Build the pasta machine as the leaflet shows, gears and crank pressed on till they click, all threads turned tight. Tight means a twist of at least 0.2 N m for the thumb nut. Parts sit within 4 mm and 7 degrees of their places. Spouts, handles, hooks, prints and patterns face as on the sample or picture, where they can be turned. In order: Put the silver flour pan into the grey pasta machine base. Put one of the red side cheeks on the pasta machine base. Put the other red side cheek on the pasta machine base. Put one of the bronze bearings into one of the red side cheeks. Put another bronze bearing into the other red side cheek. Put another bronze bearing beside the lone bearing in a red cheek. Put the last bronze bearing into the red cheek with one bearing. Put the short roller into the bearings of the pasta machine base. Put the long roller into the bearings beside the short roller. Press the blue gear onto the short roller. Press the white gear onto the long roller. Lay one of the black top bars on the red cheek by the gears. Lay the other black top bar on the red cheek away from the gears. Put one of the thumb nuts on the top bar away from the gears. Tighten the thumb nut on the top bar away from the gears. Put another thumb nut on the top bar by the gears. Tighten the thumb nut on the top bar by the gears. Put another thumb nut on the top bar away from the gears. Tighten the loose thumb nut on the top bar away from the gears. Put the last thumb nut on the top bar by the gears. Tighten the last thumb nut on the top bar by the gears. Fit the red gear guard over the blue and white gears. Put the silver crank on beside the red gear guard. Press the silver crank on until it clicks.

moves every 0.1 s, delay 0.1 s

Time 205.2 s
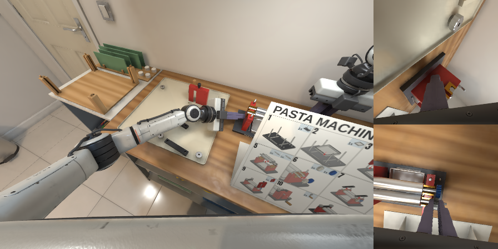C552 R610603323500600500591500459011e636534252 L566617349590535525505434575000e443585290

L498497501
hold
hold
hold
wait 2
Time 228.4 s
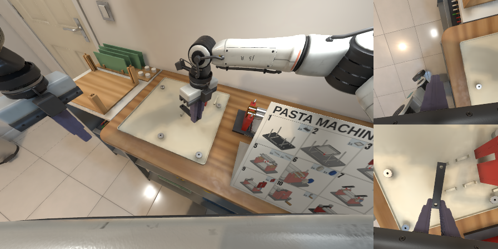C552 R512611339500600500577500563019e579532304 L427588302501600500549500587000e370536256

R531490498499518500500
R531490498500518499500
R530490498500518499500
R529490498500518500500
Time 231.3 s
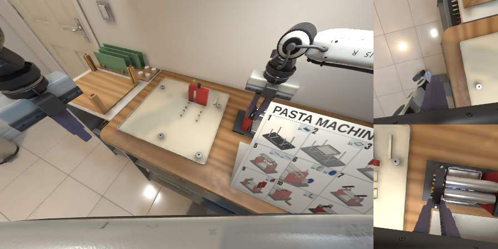C552 R565604335501600501591499458019e617528282 L427588302501600500549500587000e370536256

R500501500500500500510
R500501500500500500508
hold
hold
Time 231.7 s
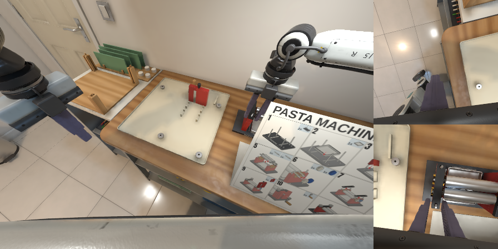C552 R565604335501600501591499458029e617528282 L427588302501600500549500587000e370536256

hold
hold
hold
hold
R500491500
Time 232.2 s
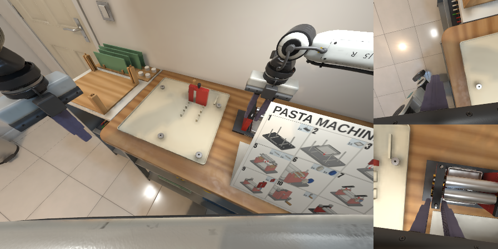C552 R565604335501600501591499458027e617528282 L427588302501600500549500587000e370536256

R500482501
R496472506500496500500
R492469512499490500510
R489485518499486500500
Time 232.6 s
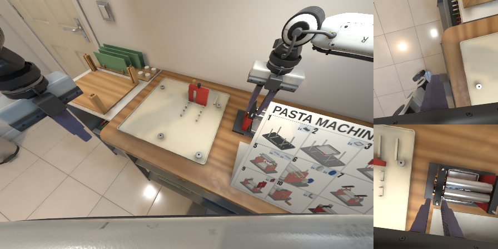C552 R564595337501600501593499462027e616525282 L427588302501600500549500587000e369536256

R487504522500483500500
R485514524500481500500
R485516524500481500500
R485516524500481500500
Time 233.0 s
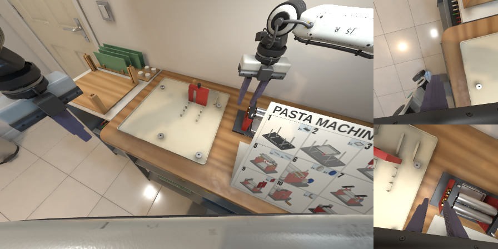C552 R559595345501600500599499484037e608525289 L427588302500600500549500587000e370536256

R485516524501481501500e478505515
R485516524501482501500e477505514
R486515524501482500500e475510515
R486515524501481500500
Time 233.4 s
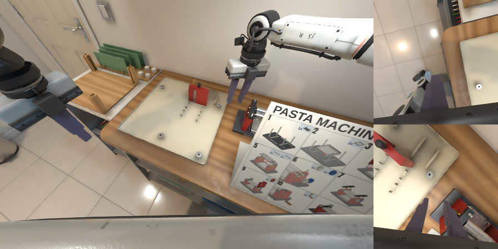C552 R552603357500600500599500516037e598528297 L427588302500600500549500587000e370536256

R485515524501481500500
R486515524500482500500
R487514522500483500500
R490511517501487500500
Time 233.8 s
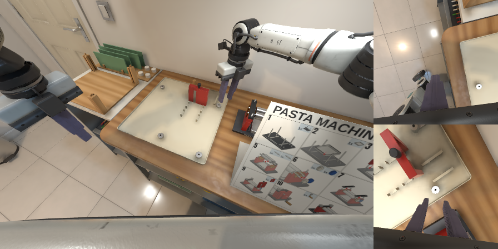C552 R546609367500600499592500540037e584534303 L427588302500600500549500587000e370536256

R493507511501491500500
R497503506
R499501502501499500500
hold
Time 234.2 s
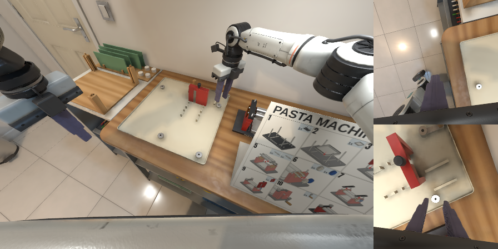C552 R543613372500600499585500553037e576537305 L427588302501600500549500587000e370536256

hold
R500506500
R500515500
R500523500
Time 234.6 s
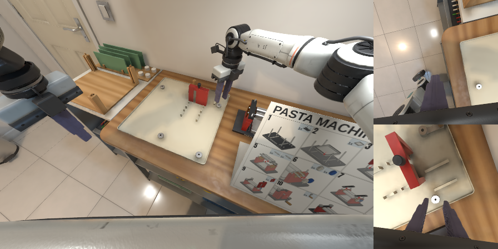C552 R543615372500600500585500553037e577538305 L427588302501600500549500587000e370536256

R500525500
R500521500
R500514500
R500507500
